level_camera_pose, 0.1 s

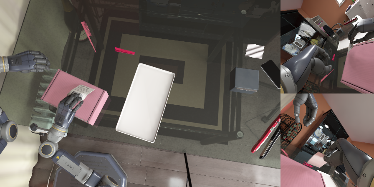R -294 961 250, 38 50 78, 21 -87 45, 0, tips 15 40 123, 20 51 125, 4 54 125, -12 49 121, -27 50 109. L -415 897 357, 37 91 19, -90 41 -17, 20, tips 15 -29 125, 21 -64 126, 4 -65 125, -13 -65 122, -27 -67 109. Base. Camera 1919, -1 96 27, 100 1 0
R427740312538550578521413545000t500500500i500500500m500500500r500500500l500500500 L396724339537591519410541483020t500500500i500500500m500500500r500500500l500500500 B500500500

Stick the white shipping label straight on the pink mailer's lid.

R426740313538550578521413545000t502508497i500495498m500499500 L400725340542589518410544493021m500500501l499500500
